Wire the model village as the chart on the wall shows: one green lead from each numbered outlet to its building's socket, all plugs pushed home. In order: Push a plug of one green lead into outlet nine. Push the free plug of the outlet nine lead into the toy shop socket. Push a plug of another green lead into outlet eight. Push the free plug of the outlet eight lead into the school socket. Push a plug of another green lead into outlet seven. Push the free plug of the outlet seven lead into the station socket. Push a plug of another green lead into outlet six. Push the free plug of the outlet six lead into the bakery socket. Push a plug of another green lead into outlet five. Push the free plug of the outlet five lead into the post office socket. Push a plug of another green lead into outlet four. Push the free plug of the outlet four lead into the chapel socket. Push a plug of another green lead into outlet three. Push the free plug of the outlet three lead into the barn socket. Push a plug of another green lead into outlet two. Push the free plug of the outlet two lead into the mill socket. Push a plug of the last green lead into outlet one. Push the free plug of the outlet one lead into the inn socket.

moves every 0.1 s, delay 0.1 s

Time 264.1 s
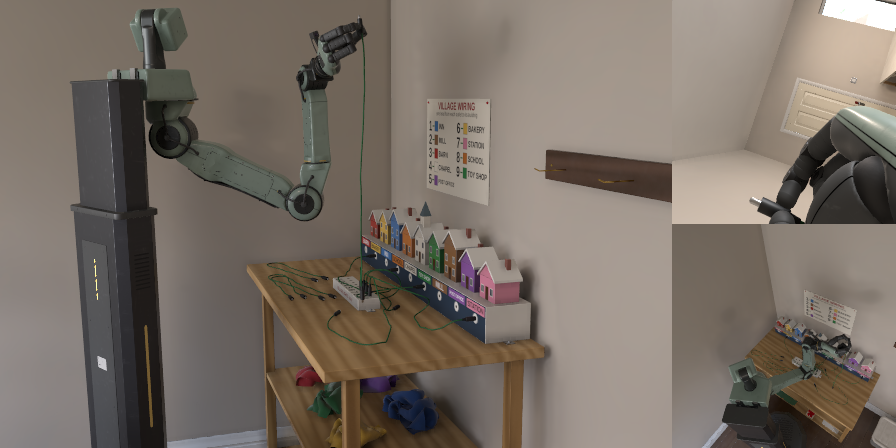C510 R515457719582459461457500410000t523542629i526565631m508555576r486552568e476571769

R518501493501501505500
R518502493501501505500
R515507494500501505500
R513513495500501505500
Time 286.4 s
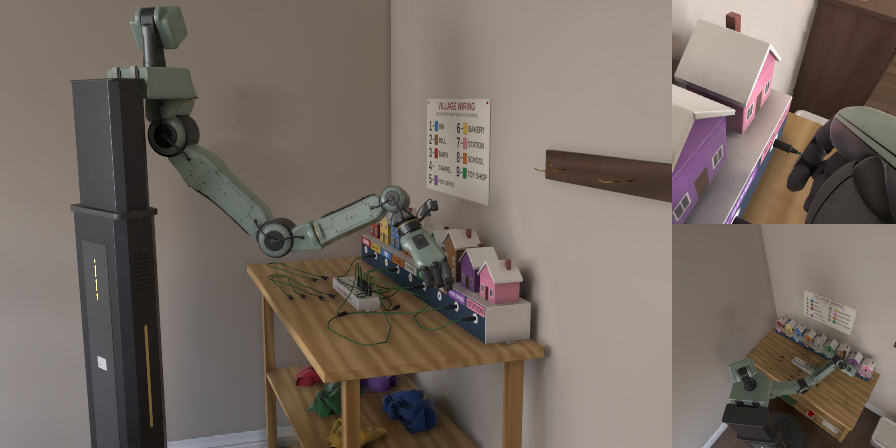C510 R566622732530592525527517405023t522526629i522586630m508552590r487548580e457592761

R500474500e501477500
R499473500e501478500
R500477500e501479500
R500481500e500480500
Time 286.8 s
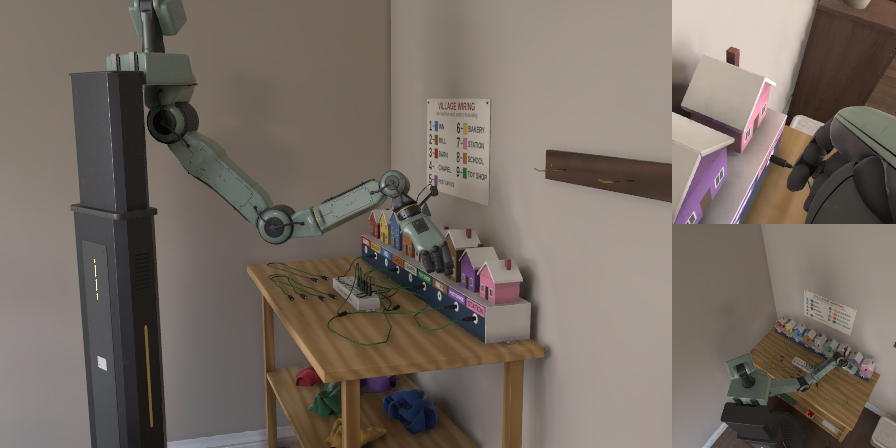C510 R566611732530592525527517405023t522527629i522586630m508552590r487548580e457582761

R500480500e500480500
R500480500e500480500
R500480500e500480500
R500480501e500480500
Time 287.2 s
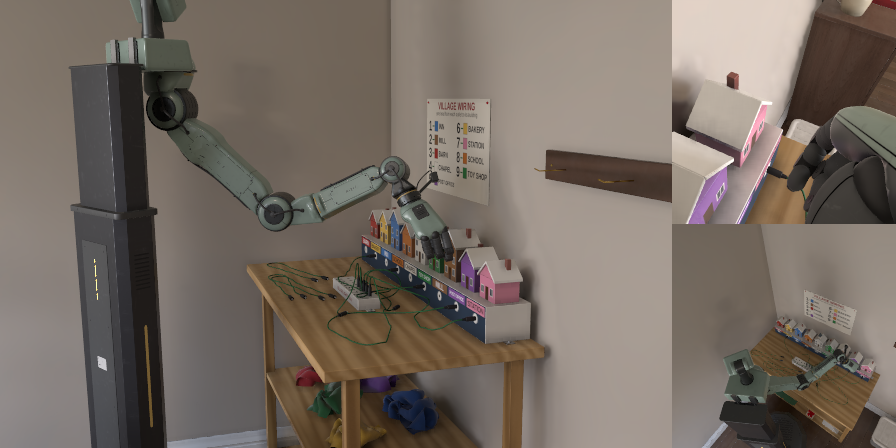C510 R566602732530592525527517405023t522527629i522586630m508552590r487548580e457573761

R500480501e500480500
R500481500e500480500
R500482500e500480500
R499484500e499481500
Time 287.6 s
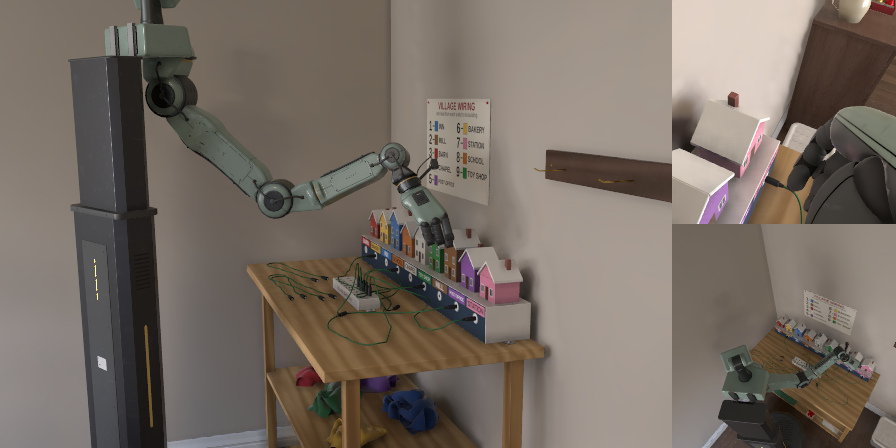C510 R566594732530592525527517405023t522527629i522586630m508552590r487548580e457564761

R499490500e498486500
hold
R500500500
hold
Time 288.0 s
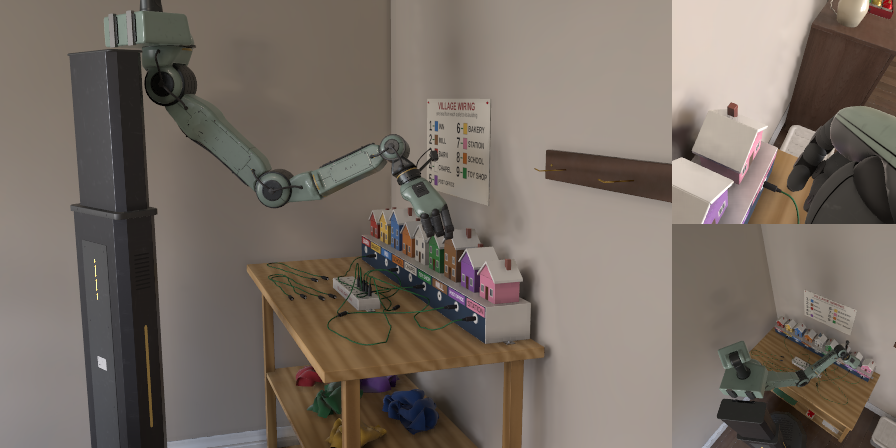C510 R566590732530592525527517405023t522527629i522586630m508552590r487548580e456561761

hold
hold
R497500502
R494502505
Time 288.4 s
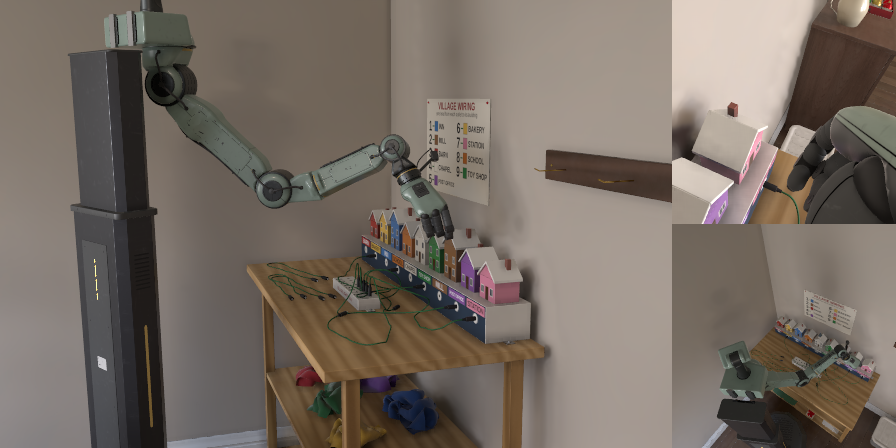C510 R566590732530592525527517405023t522527629i522586630m508552590r487548580e456561761

R486507511
R477511518499501500500
R466516526498501499500
R457519533498501499500
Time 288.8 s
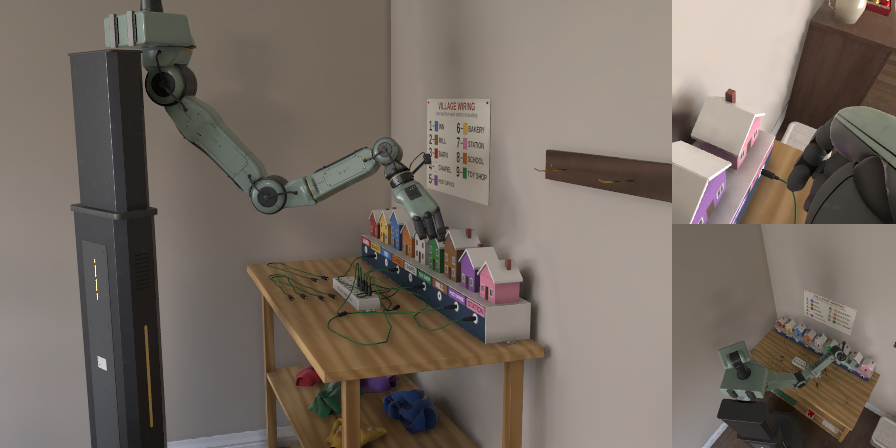C510 R559594738530592524527516405023t522527629i522586630m508552590r487548580e447570766

R453521535498501499500
R453522536
R454523536499501500500
R454523535498501499500
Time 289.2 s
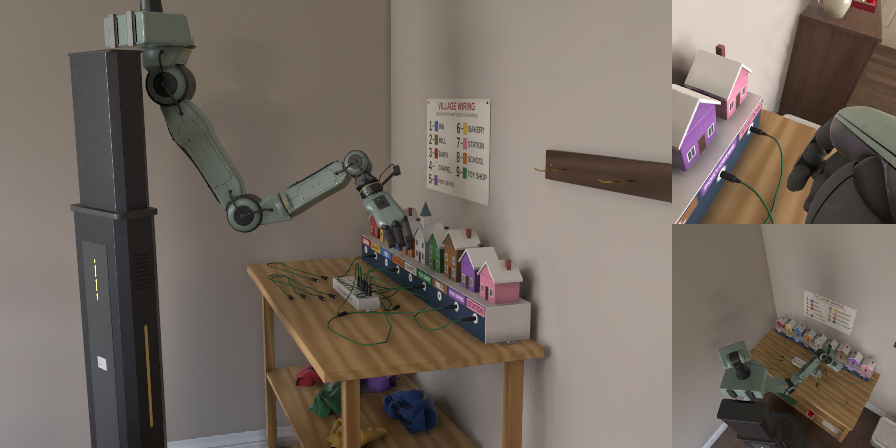C510 R538603754533592521526512404023t522527629i522586630m508552590r487548580e426583774

R453523536497501499500
R453523536498501500500
R453523536498501500500
R454523535498501499500
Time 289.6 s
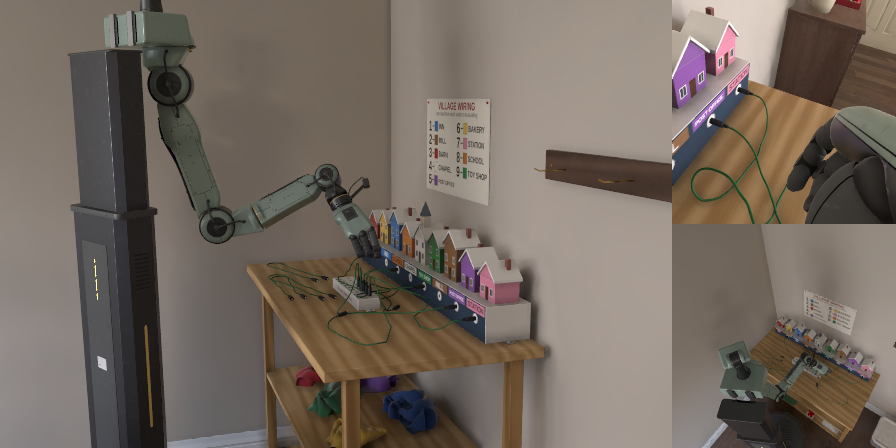C510 R518613769535592516524508403023t522527629i522586630m508552590r487548580e404589778

R454523535498501499500
R453523536498501499500
R453523536498501500500
R454523536499501500500
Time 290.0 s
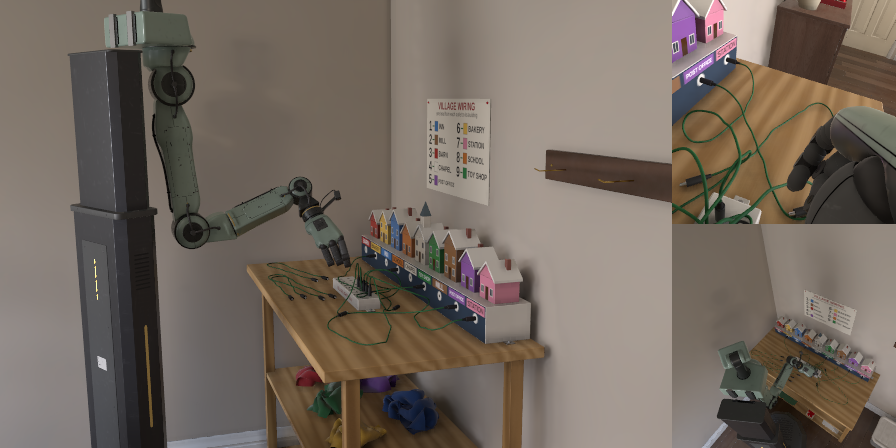C510 R498623785537592511522503402023t522527629i522586630m508552590r487548580e387591776

R455524535499501500500
R457525533499500500500
R465528527499500500500
R474530520
